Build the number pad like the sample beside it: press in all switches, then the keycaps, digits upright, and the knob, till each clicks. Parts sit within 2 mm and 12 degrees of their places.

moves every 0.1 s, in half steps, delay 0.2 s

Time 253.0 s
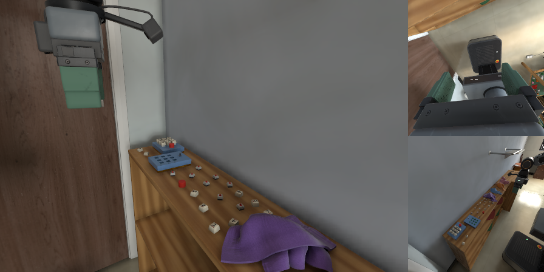C517 R455515329500600500540500408094e389437283

hold
B504500505
B516500517
B531501533
B543502548
B551503556
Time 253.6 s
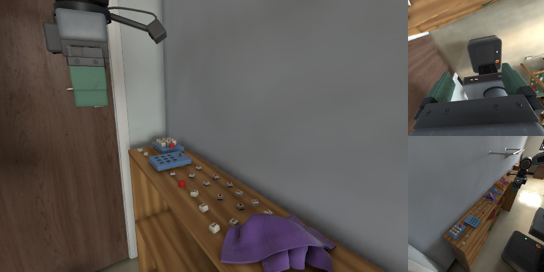C517 R457515333500600500543500410094e391437285

R498500501 B555503558
B554503556
B548502550
B539502540
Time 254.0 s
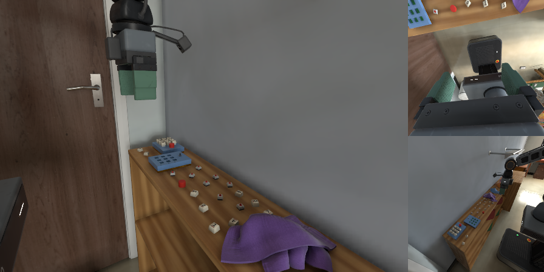C517 R465515359500600500558500418094e408437298

B525501525
R499498498 B510500510
R501498496
hold
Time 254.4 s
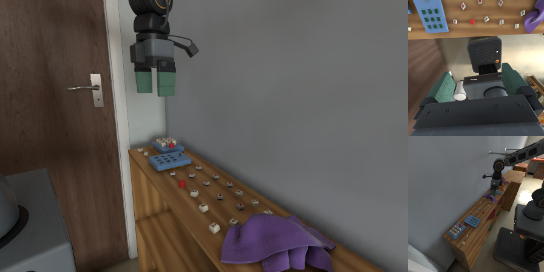C517 R469515376500600499566500425094e420437311

hold
hold
hold
R502512509500504500460
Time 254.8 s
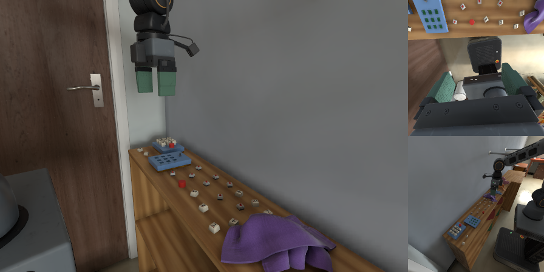C517 R469515375500600500566500425094e420437311

R505528522500510500460
R509556539500520500460
R512576552500526500500
R515588559500528500500
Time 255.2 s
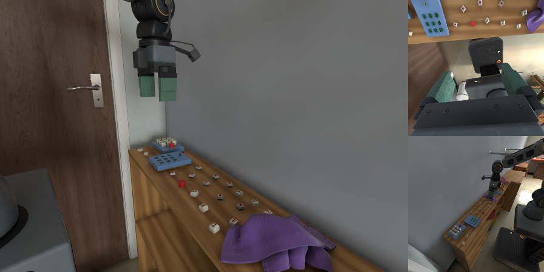C517 R470519378500600500562500421094e422437313

R513590558502528499460
R512590554502528499460
R514590553502526500460
R515594551502526500460
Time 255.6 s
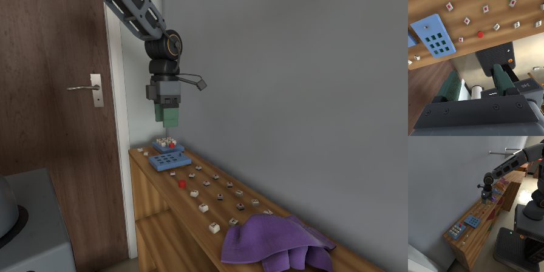C517 R472539391500600499544500410062e432442329

R511596548500524500461
R509596541500520498500
R508596535502518499500
R505572522
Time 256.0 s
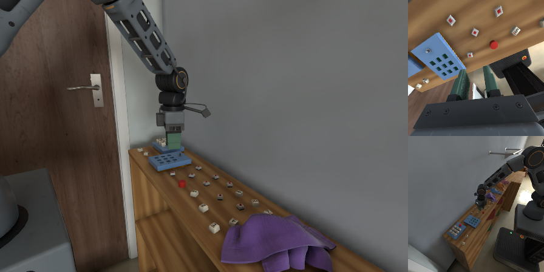C517 R475560401500600499526499403026e441452345

R502544509500504500500
R501520502
hold
hold
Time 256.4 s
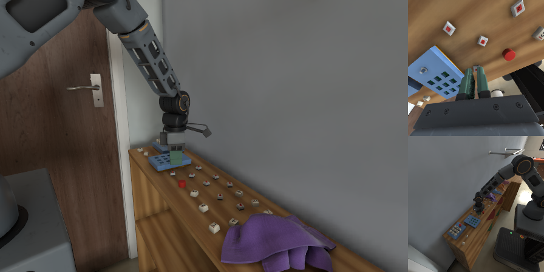C517 R476573405500600499519499402009e446462354

hold
R498502500
R496506499
R497510497502502500500
R499512498
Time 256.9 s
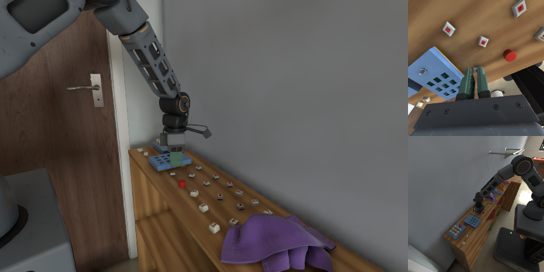C517 R476574405500600500519500402009e446462355

R498510500
R500510502
R500510500
R500512498
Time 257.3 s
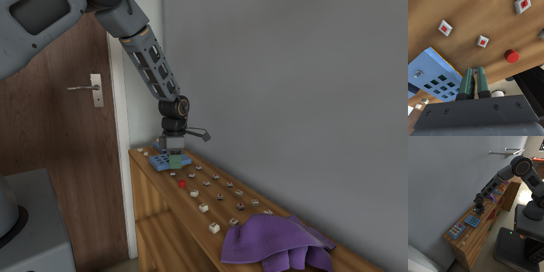C517 R475576405500600500518500402009e446463355

R500512500
R500510500
R500510500
R500512500
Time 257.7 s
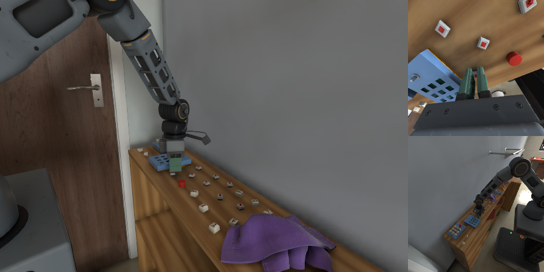C517 R475579405500600500518500402009e447464357

R500512500
R500510500
R500500500
hold
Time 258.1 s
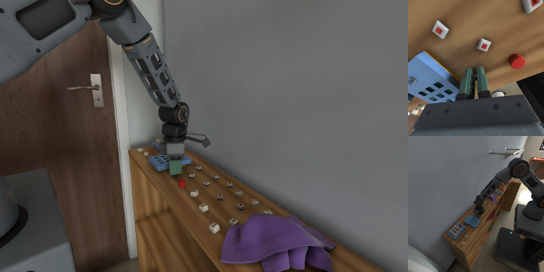C517 R475581405500600501518501402009e448466357

hold
hold
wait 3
R500502500500500500491
hold
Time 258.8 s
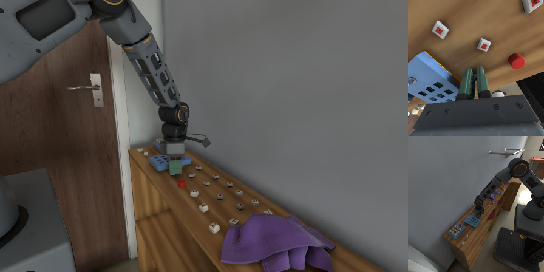C517 R475581405500600500518500402009e447466357

hold
hold
hold
hold
hold
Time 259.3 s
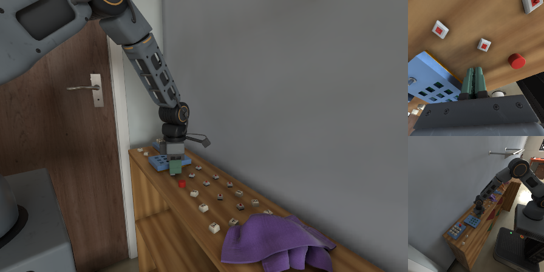C517 R475581405500600500518500402003e448466357

hold
R500488500
R500474500
R492462508500496500500
R483460521498490500500
R465462545498478500500
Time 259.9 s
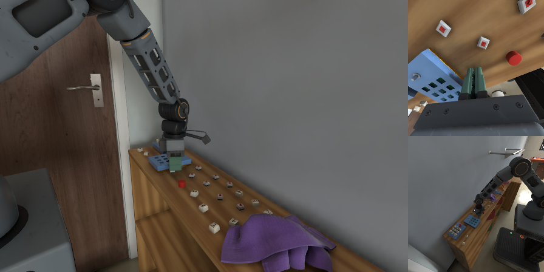C517 R475577405500600501519501402003e447464356

R447468568500466500500
R439480576500462500500
R437492576500462500500
R454502555500472500500
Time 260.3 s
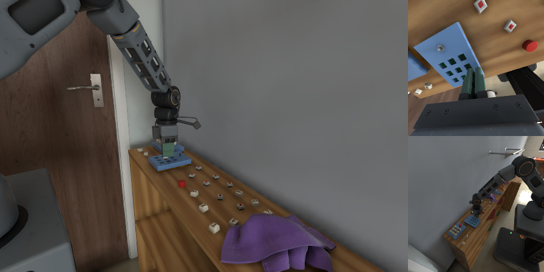C517 R466570417500600500538500407003e441462358

R473508535500482500500
R491506514
R497502503
hold
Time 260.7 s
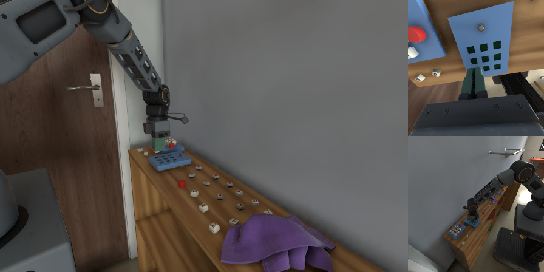C517 R457570427501600499554499416003e436467364

hold
R500512498500498500500
R499522498
R500522498
R500512500
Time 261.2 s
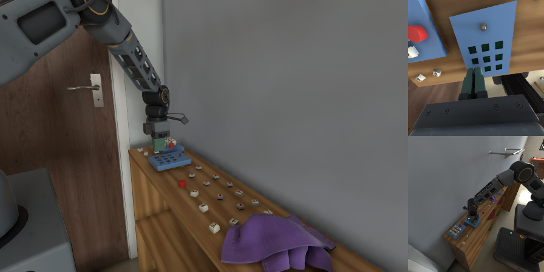C517 R457571427501600499555499416003e436468364

R500508500
R500510500
R500512500
R500514500
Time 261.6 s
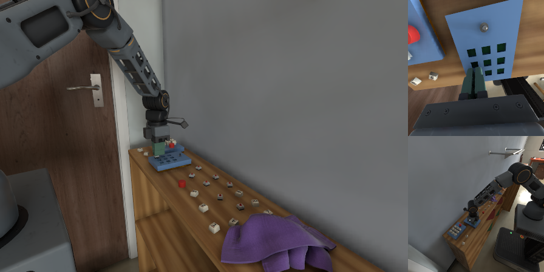C517 R457575427501600499555499417003e436469366

R500520500
R500526500
R500526498500500500500
hold
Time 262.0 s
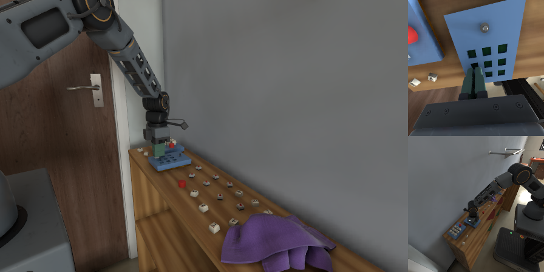C517 R457576427500600500555499417003e437470366

hold
R500514500
R500502498500500500510
R500500498500500500507
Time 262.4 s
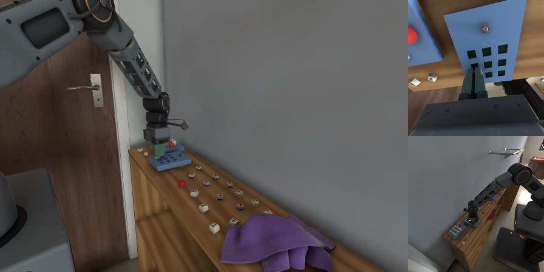C517 R457576427500600500555500417003e437470366

hold
hold
R500498500
R500490500
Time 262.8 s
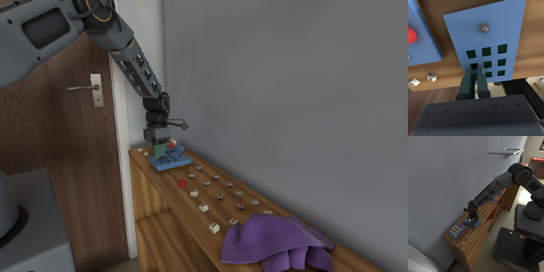C517 R457576427500600500555500417010e437470366

R502482499
R515478489500492500500
R532480479500484500500
R554486463500472500500
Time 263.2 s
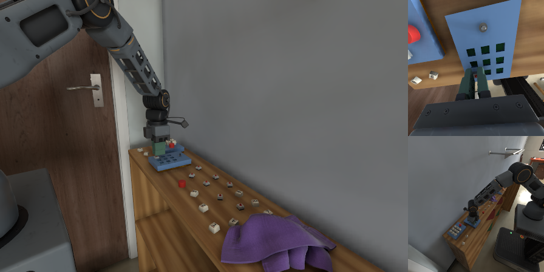C517 R457573427500600500556500417009e437469365

R571494449500462500500
R581498443500458500500
R583504443500456500500
R581510445500458498500
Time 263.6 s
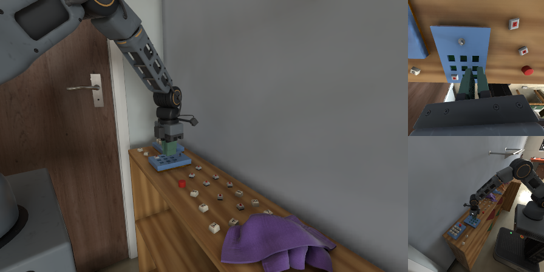C517 R470571417500600500574500433009e441465360

R576514446500460498500
R554516461498470500500
R532516479498482500500
R512510491
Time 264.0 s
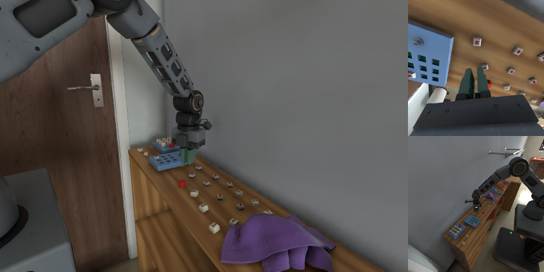C517 R487573406500600501591500458009e451465355

hold
hold
hold
R500516502
R499530504
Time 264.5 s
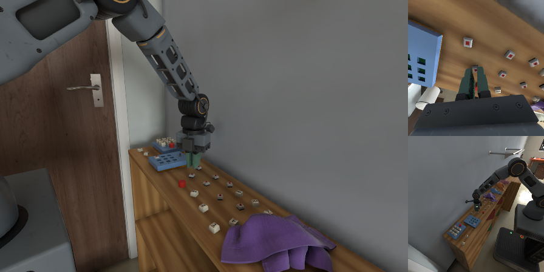C517 R490575404500600500593500463009e453466354

R500530502
R500520500
R500512500
hold
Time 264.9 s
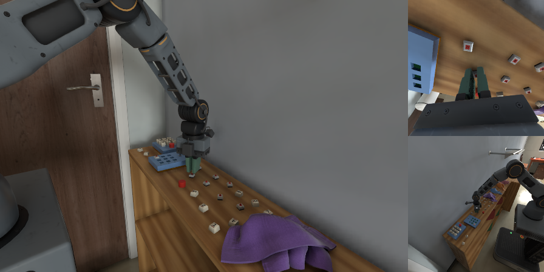C517 R490579404500600500593500463009e454469356

R500502500
R500502500500500500491
hold
hold
hold
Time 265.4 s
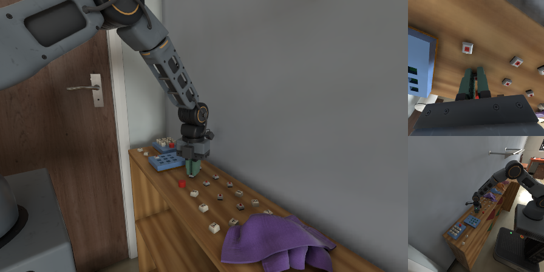C517 R490581404500600500593500463009e455470357

hold
hold
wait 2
R500488500
R498474501
